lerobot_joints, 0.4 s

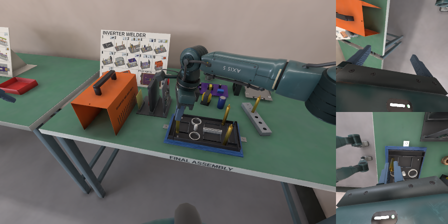R joints 93 10 -95 69 -79 79 -40, 529 15 927, -2 17 -99, 99 13 0, 11. L joints 127 106 -92 134 -85 99 -72, 308 407 1067, 43 -1 -90, -89 17 -42, 110. Torso joints 361. Base. Head 6 41. Camera 114 9 1298, 75 8 -65, 10 -99 0
{"right_j1.pos": 92.7, "right_j2.pos": 10.2, "right_j3.pos": -95.4, "right_j4.pos": 68.6, "right_j5.pos": -79.5, "right_j6.pos": 78.9, "right_j7.pos": -40.2, "right_grip.pos": 10, "left_j1.pos": 127.1, "left_j2.pos": 106.3, "left_j3.pos": -91.6, "left_j4.pos": 134.0, "left_j5.pos": -84.9, "left_j6.pos": 98.9, "left_j7.pos": -71.6, "left_grip.pos": 100, "t1.pos": 361.0, "forward.pos": 0.0, "left.pos": 0.0, "turn_left.pos": 0.0, "pan.pos": 5.8, "tilt.pos": 40.6}

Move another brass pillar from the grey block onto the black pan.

{"right_j1.pos": 92.2, "right_j2.pos": 10.8, "right_j3.pos": -95.3, "right_j4.pos": 68.9, "right_j5.pos": -79.2, "right_j6.pos": 78.6, "right_j7.pos": -40.6, "right_grip.pos": 0, "left_j1.pos": 127.1, "left_j2.pos": 106.3, "left_j3.pos": -91.6, "left_j4.pos": 134.0, "left_j5.pos": -84.9, "left_j6.pos": 98.9, "left_j7.pos": -71.6, "left_grip.pos": 100, "t1.pos": 361.0, "forward.pos": 0.0, "left.pos": 0.0, "turn_left.pos": 0.0, "pan.pos": 5.8, "tilt.pos": 40.6}
